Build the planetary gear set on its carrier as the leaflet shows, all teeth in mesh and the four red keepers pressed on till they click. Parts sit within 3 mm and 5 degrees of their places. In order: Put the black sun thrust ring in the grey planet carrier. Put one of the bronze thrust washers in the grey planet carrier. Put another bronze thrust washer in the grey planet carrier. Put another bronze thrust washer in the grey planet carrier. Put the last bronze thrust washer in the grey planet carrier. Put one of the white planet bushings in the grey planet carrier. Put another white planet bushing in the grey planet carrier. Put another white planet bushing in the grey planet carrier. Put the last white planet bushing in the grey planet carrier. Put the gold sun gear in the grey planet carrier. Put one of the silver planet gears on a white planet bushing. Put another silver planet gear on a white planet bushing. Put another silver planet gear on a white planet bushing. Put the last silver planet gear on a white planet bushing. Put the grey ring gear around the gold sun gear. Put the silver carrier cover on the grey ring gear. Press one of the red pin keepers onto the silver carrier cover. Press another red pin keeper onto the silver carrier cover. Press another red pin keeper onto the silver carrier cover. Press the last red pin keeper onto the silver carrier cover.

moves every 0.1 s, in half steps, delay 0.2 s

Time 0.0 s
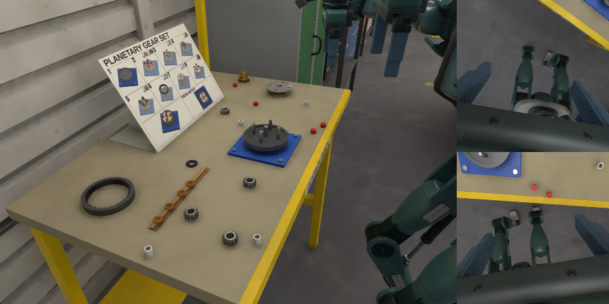C533 R569583485500600500515500599110e600560545 L571558405500600501516499599110e580524334

hold
R500496500 L500496500
R500482500e500482500 L500482500e500482500
R500466500e500464500 L500466500e500464500
R500454500e500456500 L500454500e500456500
R500446500e497452499 L500446500e501454502
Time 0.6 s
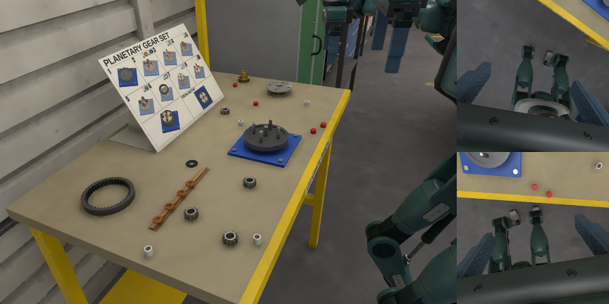C533 R569579485500600500515500599110e600556544 L571553405500600501516499599110e580520334

R500448500e497454499 L500450500e501454502
R500458500e500458500 L500458500e500458500
R500462500e500458500 L500460500e500460500
R500462500e500460500 L500460500e500460500
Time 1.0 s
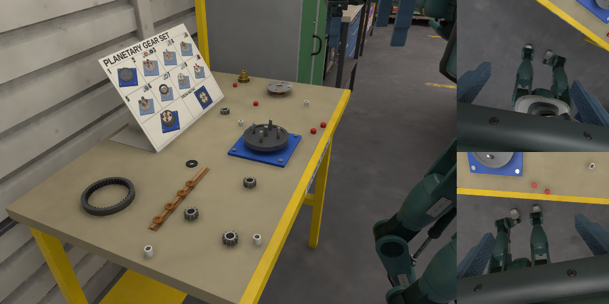C533 R569568485501600500515500599110e600546544 L571543405500600501516499599110e580510334

R500466500e501464502 L500466500e499462498
R500478500e503472503 L500480500e499470496
L500494500
hold
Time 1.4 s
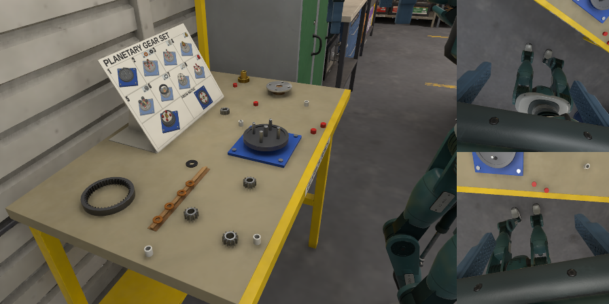C533 R569561485500600500515500599110e600538544 L571536405500600501516499599110e580502334

hold
hold
hold
R505506509e512496510 L499508492
R510516522500502500500e531488525 L496522482
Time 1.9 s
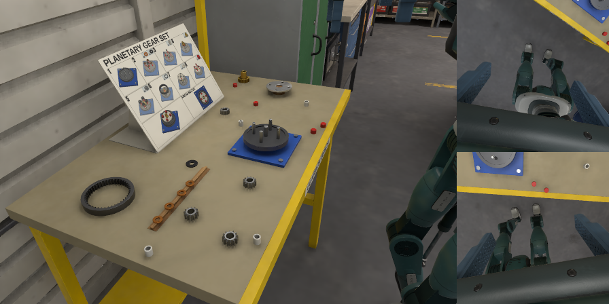C533 R569561485500600500515500599110e600538545 L571536405500600501516499599110e580502334

R520532542500506500500e559482544 L493542464500496500500
R529544560500508500500e582482555 L491558448500494500500
R535556572500508500500e592500553 L490570438500494500500
R536560578500510500500 L488576434500494500500
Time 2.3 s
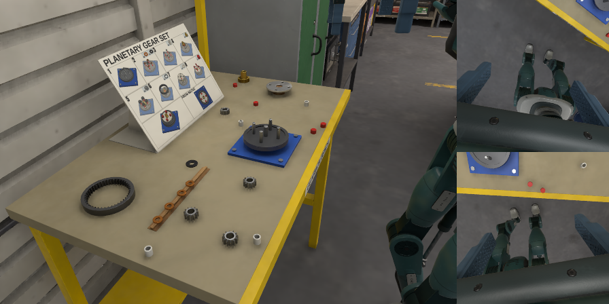C533 R572567492501600500518500598110e612535553 L570542400500600501514499599110e582508326

R536562580500510500500 L487578432500492500500
R538560578500510500500 L487580432500492500500
R535552570500510500500 L487580432498492501500
R529544560501510502500 L487578430498492501500
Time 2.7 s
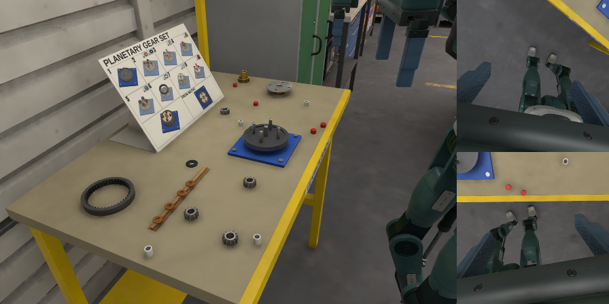C533 R580580509500600500524500597110e633540562 L567559385500600501509499600110e590522313

R521534544501508502500 L486576433500494500500
R514524531500506500500 L486576435500494500500
R507514519 L489568442498492501500
R503506509502502499500 L492558450498492501500
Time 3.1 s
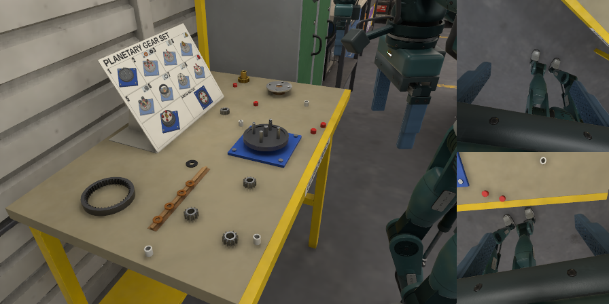C533 R586588520500600500531500595110e647541564 L564577370500600501503499600110e601533304

R501502504 L492542462500494500500
L495530474500496500500
L497516486
L497508493
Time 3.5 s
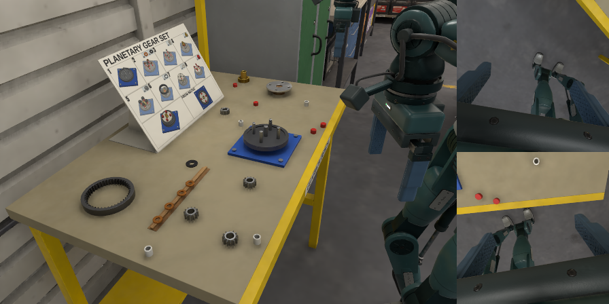C533 R587590522500600500532500595110e648541564 L562588360500600500498500600110e608537301

hold
hold
hold
B503501497
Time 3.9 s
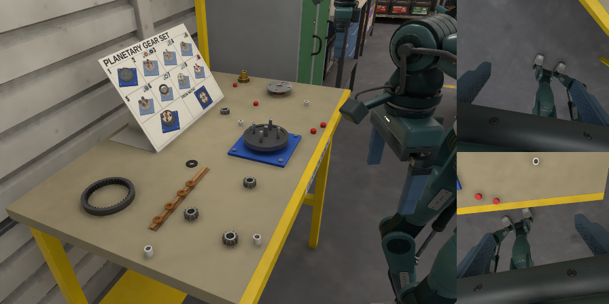C533 R587590522500600500532500595110e648541564 L562590359500600500498500600110e609538300

B513503488
B528505476
B541507464
B551508455
B556509450
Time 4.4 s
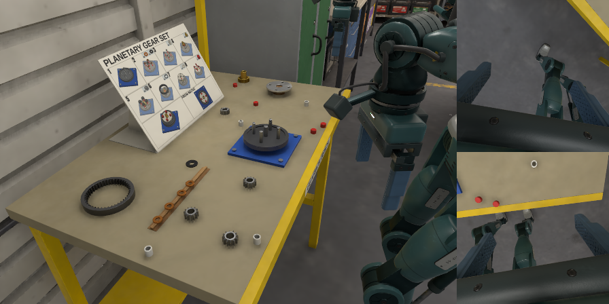C533 R584589525500600501537500593110e646541564 L551590363499600500503500600110e590538303

B558510449
B556509450
B550508456
B540507464
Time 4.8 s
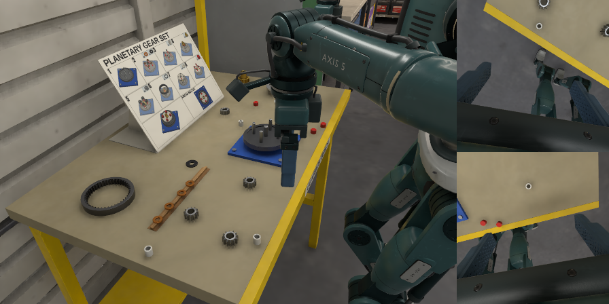C533 R574590535500600500550500586110e642541564 L517590381500600500518500598110e546538316

B528505475
B513502488
hold
hold
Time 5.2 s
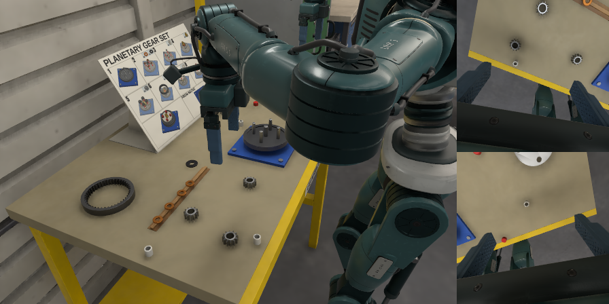C533 R568590543500600500558500581110e639541565 L496590395500600500527500596110e524538325

hold
hold
hold
hold
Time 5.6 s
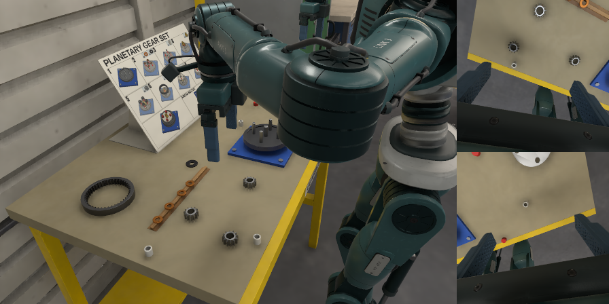C533 R569590543500600500558500581110e640541565 L497590394500600500527500596110e525538324

hold
E510494
E530484
E547475
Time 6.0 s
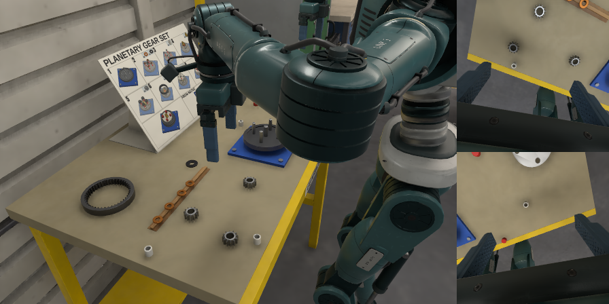C533 R569590543500600500558500581110e640541565 L497590394500600500527500596110e525538324

E546475
hold
hold
hold
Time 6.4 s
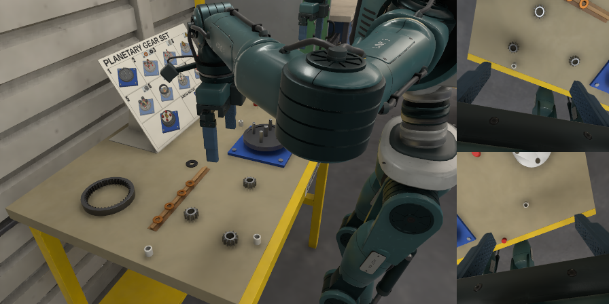C533 R569590543500600500558500581110e640541565 L497590394500600500527500596110e525538324

hold
hold
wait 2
R490506498 L495506509
R479516494500500500460 L492516520500498500460
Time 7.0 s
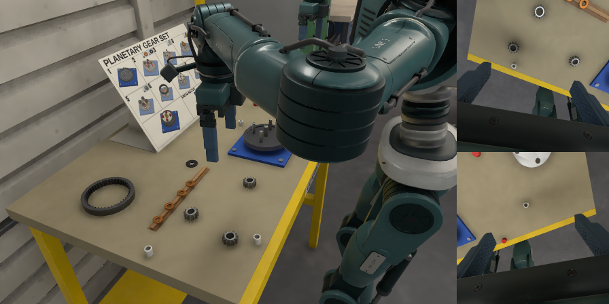C533 R569590543500600500558500581110e640541565 L497590395500600500527500596110e525538324

R460528491500500500460 L484530539500496500460
R440540487500498500460 L476540556500496500460
R428550484500498500460 L471548568500494500460
R421556483500498500460 L468554576500492500463
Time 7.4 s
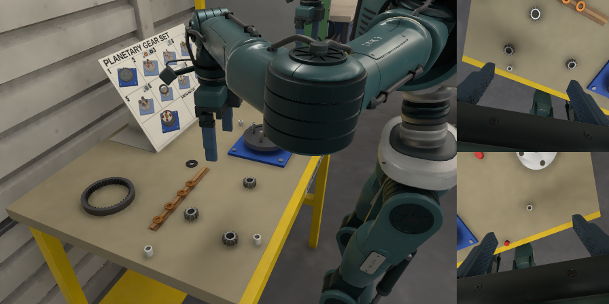C533 R563594541500600501558500581095e630544567 L494594401500600500526500597091e517537331

R420554481500498500460 L469556578500490500500
R420554481501498502460 L469556578501490502500
R420556481 L468556576501490502500e455512580
R418556482 L466556577501492502500
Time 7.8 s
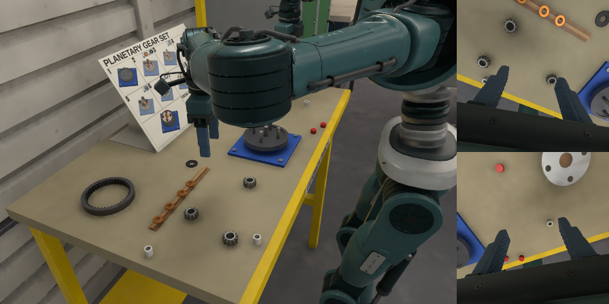C533 R545606538501600500557499582059e611550566 L488606417501600499519501598055e504539348

R418556482500498500500 L467554578501492502500
R418554482e423522471 L469554578503490501500
R420554481499498503500 L466554577503490501500
R422552482 L467554574501492502500
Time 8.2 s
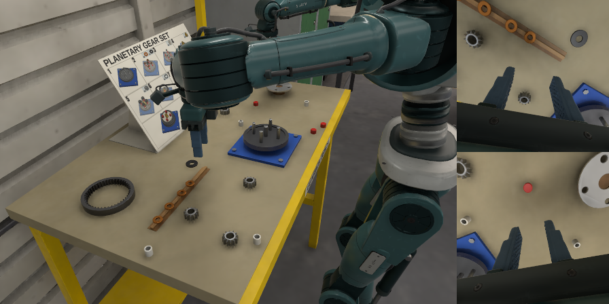C533 R528618533501600500556499583033e594556561 L481619434500600499513501599050e496543366

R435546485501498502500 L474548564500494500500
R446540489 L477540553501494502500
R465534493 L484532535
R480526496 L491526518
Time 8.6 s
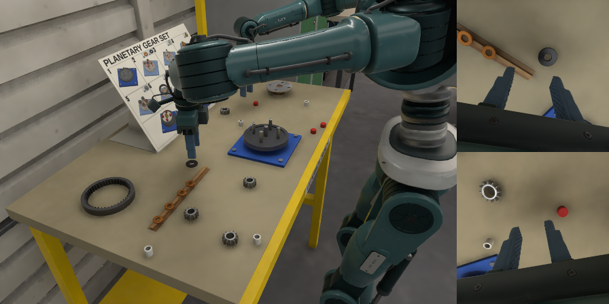C533 R512629530501600500555500583033e580561553 L474630449501600500507500600050e494550382

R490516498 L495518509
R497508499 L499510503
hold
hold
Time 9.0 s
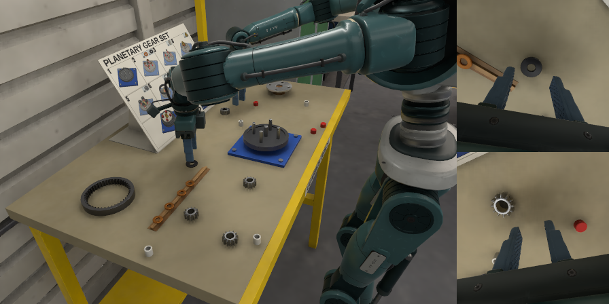C533 R508634529500600500555500584033e578563550 L473635453500600500506500600050e494553386

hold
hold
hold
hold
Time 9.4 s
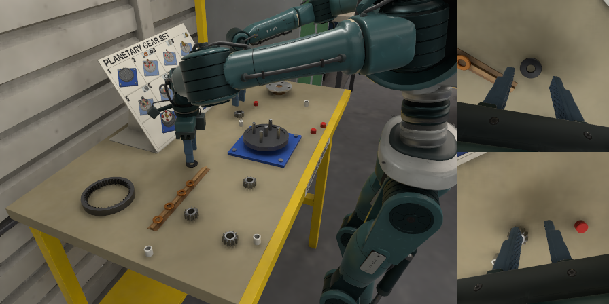C533 R508635529500600500555500584033e578563550 L473635453499600500506500600050e494553386

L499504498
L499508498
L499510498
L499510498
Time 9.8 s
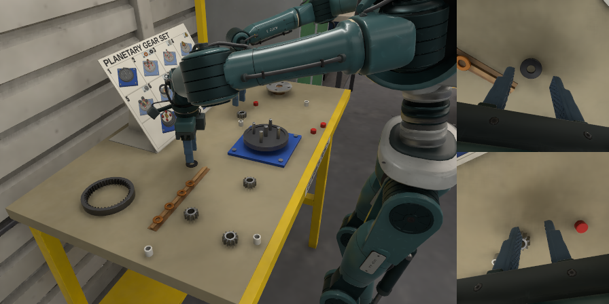C533 R508635529500600500555500583033e578563550 L472636452499600500506500600050e495554386

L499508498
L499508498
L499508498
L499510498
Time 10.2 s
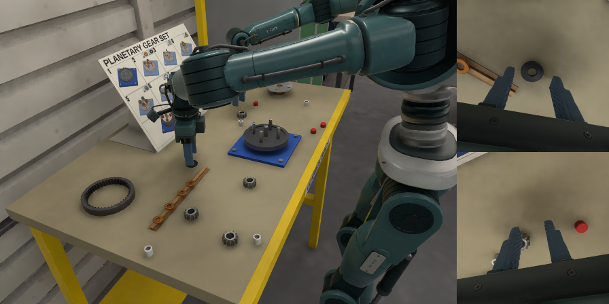C533 R508635529500600500555500583033e578563550 L472638452499600500506500600050e495555386

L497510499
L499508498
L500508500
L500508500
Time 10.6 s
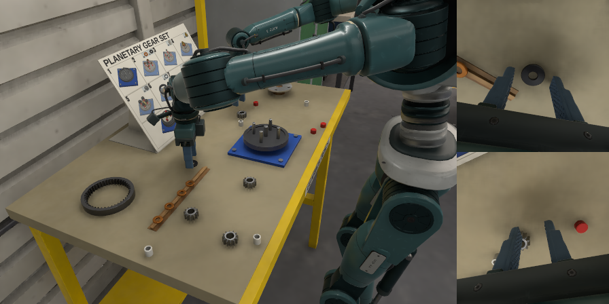C533 R508635529500600500555500583033e578563550 L472640452499600500506500600050e495556386

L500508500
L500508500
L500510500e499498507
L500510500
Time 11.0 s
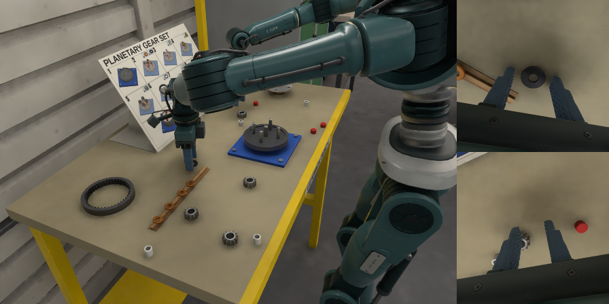C533 R508635529500600500555500583033e578563550 L472642452500600500506500600050e495557386

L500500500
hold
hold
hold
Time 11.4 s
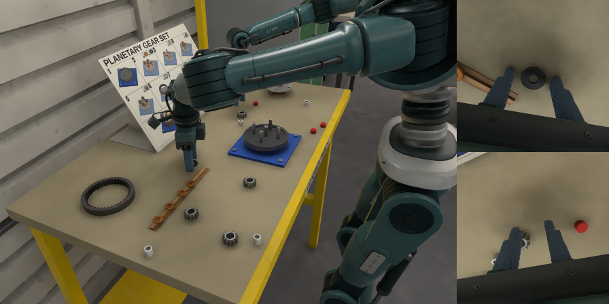C533 R508635529500600500555500583033e578563550 L472642452500600500506500600050e495556387

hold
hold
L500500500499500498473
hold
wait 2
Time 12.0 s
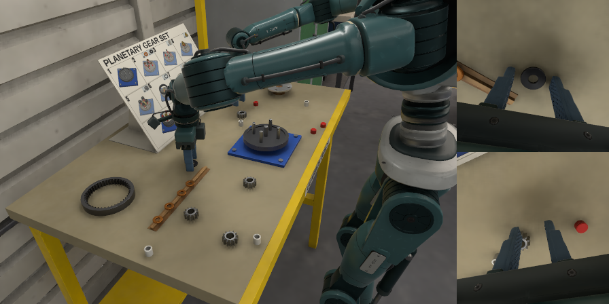C533 R508635529500600500555500583033e578563550 L472642452500600500506500600040e495556387

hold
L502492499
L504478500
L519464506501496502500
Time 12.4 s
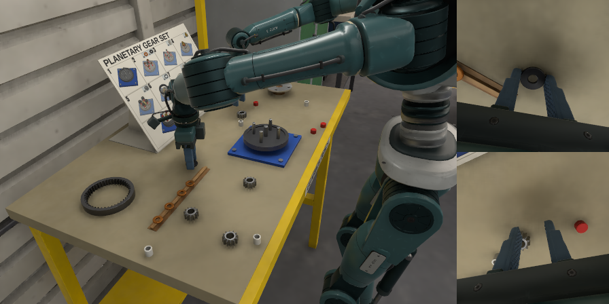C533 R508635529500600500555500583033e578563550 L472642452500600500506500600033e495556387

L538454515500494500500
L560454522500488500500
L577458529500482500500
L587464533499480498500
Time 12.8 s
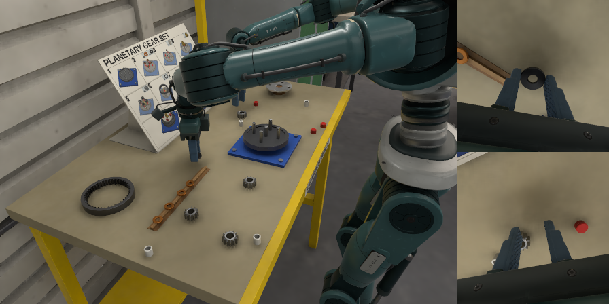C533 R508635529500600500555500583033e578563550 L478633454500600500502500600033e494551385

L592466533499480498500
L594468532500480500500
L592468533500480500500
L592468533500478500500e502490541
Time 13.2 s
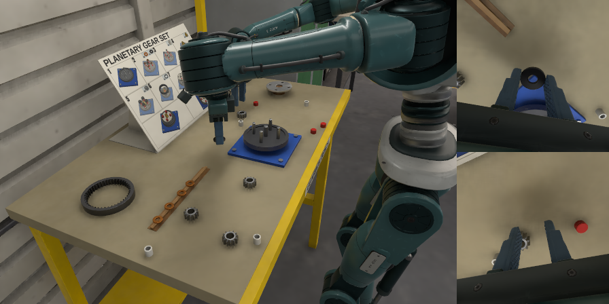C533 R508635529500600500555500583033e578563550 L497626461500600500487500599033e494549390

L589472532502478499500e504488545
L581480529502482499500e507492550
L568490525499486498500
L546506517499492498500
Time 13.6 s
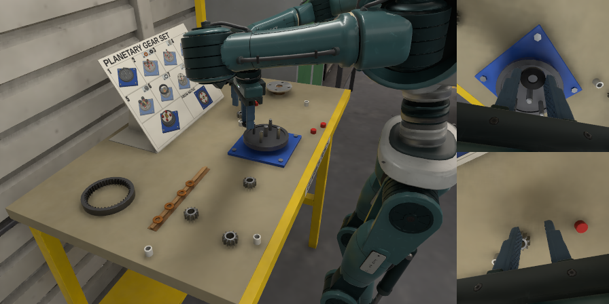C533 R508635529500600500555500583033e578563550 L517619468499600500472499596033e495547399

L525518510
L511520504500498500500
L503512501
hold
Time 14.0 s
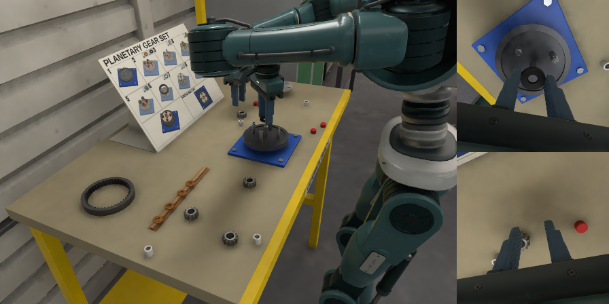C533 R508635529500600500555500584033e578563550 L526621471500600500467500594033e496549405

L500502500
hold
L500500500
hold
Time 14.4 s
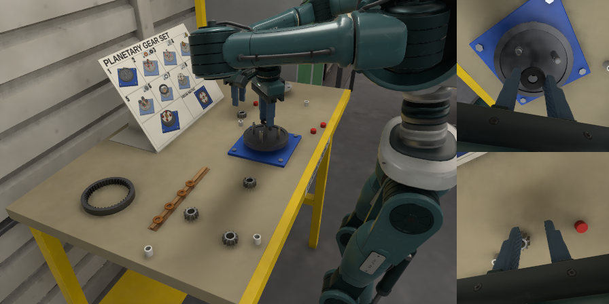C533 R508635529500600500555500583033e578563550 L526622471500600500467500594033e496550405

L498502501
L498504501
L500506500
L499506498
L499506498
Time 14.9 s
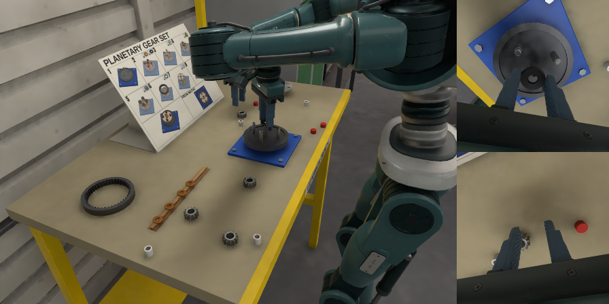C533 R508635529500600500555500583033e578563550 L526623472500600500467500594033e496550405

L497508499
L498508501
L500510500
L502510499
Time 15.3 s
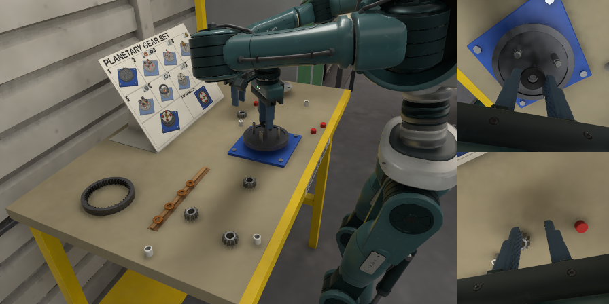C533 R508635529500600500555500583033e578563550 L525624471500600500467500594033e496551405

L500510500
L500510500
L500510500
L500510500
